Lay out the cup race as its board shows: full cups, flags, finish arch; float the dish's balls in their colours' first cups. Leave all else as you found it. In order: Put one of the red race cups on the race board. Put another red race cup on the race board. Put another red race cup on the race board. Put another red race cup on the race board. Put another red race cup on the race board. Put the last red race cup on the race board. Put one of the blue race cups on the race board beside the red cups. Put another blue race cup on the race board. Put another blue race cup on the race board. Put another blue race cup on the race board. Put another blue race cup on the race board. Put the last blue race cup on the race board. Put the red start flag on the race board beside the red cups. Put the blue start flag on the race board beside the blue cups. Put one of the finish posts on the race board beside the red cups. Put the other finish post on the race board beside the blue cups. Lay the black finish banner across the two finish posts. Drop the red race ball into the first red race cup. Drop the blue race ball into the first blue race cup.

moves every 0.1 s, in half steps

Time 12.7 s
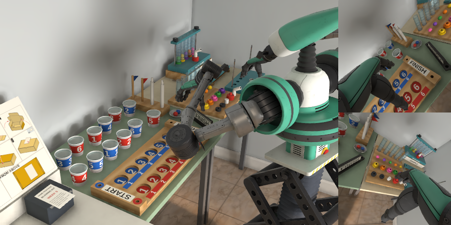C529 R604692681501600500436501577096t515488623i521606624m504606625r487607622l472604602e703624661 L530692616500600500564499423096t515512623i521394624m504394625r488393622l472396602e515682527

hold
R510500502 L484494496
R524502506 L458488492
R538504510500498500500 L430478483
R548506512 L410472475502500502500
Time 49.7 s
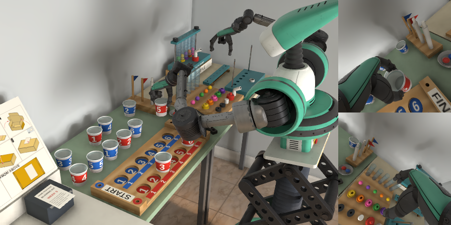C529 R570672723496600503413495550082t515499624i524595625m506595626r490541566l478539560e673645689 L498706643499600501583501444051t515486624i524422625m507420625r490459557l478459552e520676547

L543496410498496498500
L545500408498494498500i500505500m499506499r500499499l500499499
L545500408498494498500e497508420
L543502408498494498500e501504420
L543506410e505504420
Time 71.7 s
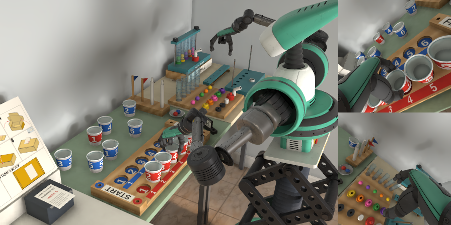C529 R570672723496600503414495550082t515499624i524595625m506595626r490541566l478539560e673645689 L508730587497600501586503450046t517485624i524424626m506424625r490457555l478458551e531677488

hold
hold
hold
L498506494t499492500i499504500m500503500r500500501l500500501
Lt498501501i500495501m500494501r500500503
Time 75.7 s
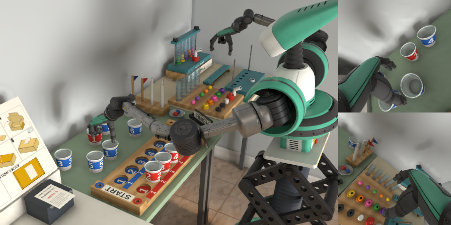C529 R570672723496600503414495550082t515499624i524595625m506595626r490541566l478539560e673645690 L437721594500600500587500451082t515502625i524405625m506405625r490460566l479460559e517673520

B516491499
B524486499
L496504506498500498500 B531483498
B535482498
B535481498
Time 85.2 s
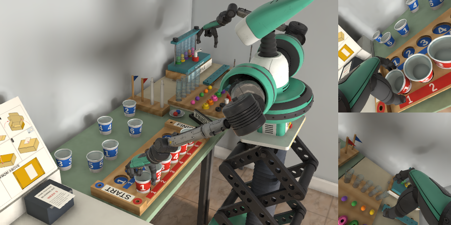C529 R555672751496600503414495551082t515499624i524595625m506595626r490541566l478539560e658645716 L481731540500600501586500450079t515500624i523406626m506406626r490460564l479461558e554631486

Lt500504500r500500502
Lr500500501l500500501
L500496500t500499500r500500501
L500478500
L498458500
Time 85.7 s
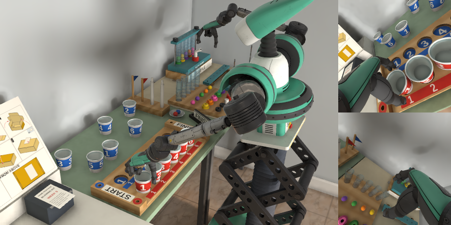C529 R555672751496600503414495551082t515499624i524595625m506595626r490541566l478539560e658645716 L481728540500600501586500450082t515501624i523405626m506405625r490460566l479461560e555630486

L488454506
L472464514500498500500
L444480525500496500500e466530500
L418492539500494500500
L404496545500492500500
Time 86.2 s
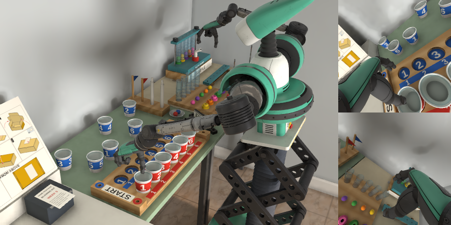C529 R555672751496600503414495551082t515499624i524595625m506595626r490541566l478539560e658645716 L467722547501600500588500452082t515501624i523405626m506405625r490460566l479461560e548632487

L400498547500492502500
L400498547500490502500
L400498547498488502500
L400498547498488502500
L398500547500488502500
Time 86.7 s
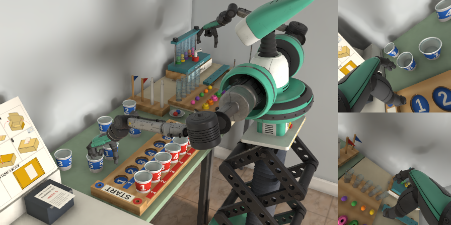C529 R555672751496600503414495551082t515499624i524595625m506595626r490541566l478539560e658645716 L441722559501600500592499461082t515501624i523405626m506405625r490460566l479461560e528650495

L398500547500488502500
L400498547498488502500
L400498545498490502500e431546583
L398498545498490502500
L398498545498490504500
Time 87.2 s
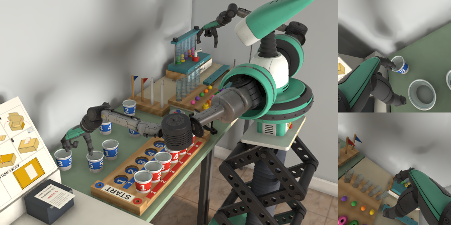C529 R555672751496600503414495551082t515499624i524595625m506595626r490541566l478539560e658645716 L414722572501600500595499470082t515501624i523405626m506405625r490460566l479461560e509664515

L402500545500492504500
L418500537500494502500
L436498529498496502500
L464498514
hold
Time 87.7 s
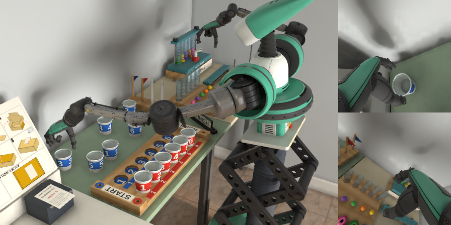C529 R555672751496600503414495551082t515499624i524595625m506595626r490541566l478539560e658645716 L398722580501600500596499473082t515501624i523405626m506405625r490460566l479461560e499667541

L498500496
hold
L498504498
L498520498500498502500
L498538496
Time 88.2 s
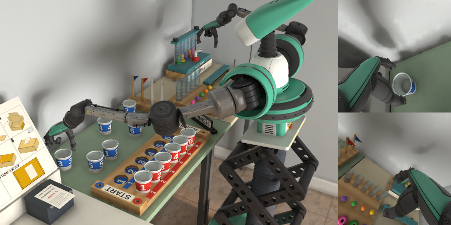C529 R555672751496600503414495551082t515499624i524595625m506595626r490541566l478539560e658645716 L398725579500600500597500474082t515501624i523405626m506405625r490460566l479461560e499667541

L498548496
L498546498
L500536500
L500522502
L500510500
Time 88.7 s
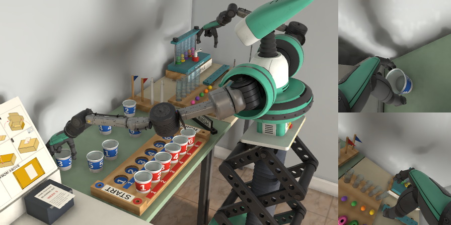C529 R555672751496600503414495551082t515499624i524595625m506595626r490541566l478539560e658645716 L397734579500600500597500474082t515501624i523405626m506405625r490460566l479461560e500671545

hold
hold
hold
L502498500t500495500i500505500m500506501
L504498502t500489500i500510500m500512501
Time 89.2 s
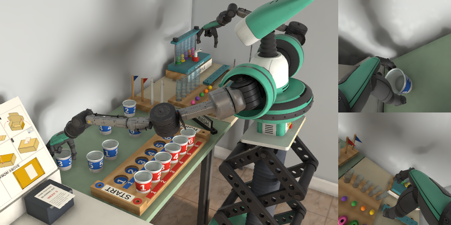C529 R555672751496600503414495551082t515499624i524595625m506595626r490541566l478539560e658645716 L398734579499600500597500474076t515499624i523408626m506408625r490460566l479461560e500671545

Lt500488500i500511500m500512500
Lt500489500i500511500m500512500
Lt500491500i500510500m500505500
Lt500501500i500499500m500501500
Lt500495500i500501500m500503499r500500499
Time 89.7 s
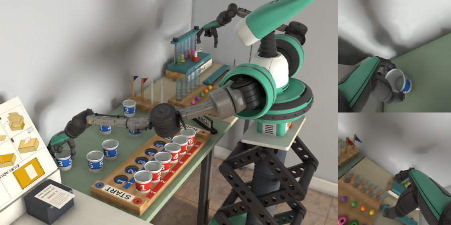C529 R555672751496600503414495551082t515499624i524595625m506595626r490541566l478539560e658645716 L398734579499600500597500474059t515492625i524418626m506417626r490460566l479461560e500671545

Lt500490499i500503499m500505498r500500497l501500497
Lt501489499i500505499
Lt500489499i500505499m500506499r500500497
Lt500489500r500500497l501500497
Li499505500m500507499
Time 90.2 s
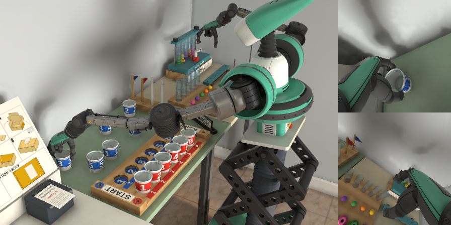C529 R555672751496600503414495551082t515499624i524595625m506595626r490541566l478539560e658645716 L398734579500600500597500474055t515489624i524419625m506419625r490460561l479461555e500671545

Lt501489499i499505500r500500497
L500496500r500500497l500500498
L500486500
L502470500i500506500m500507499r500499498l500499498
L508448500
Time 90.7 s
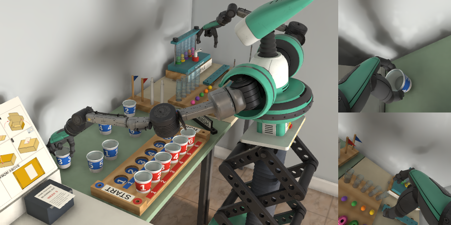C529 R555672751496600503414495551082t515499624i524595625m506595626r490541566l478539560e658645716 L398730579500600500597500474052t515487624i523420625m507420625r491460558l479460553e500671543

L516432500500504500500
L530428502t500489499i500506499m500507499r499499499l500499499e509474442
L546434504500506500500e515474432
L564446505500506500500
L580458505502508498500r500499499l500499499
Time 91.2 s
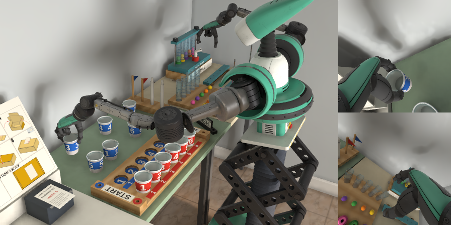C529 R555672751496600503414495551082t515499624i524595625m506595626r490541566l478539560e658645716 L409714580498600499595501470050t515487624i524422625m507422625r490459557l479459551e503665527

L590470507502508498500
L594480509500508498500
L596490509500510498500
L596498507500510498500
L598500507500510498500
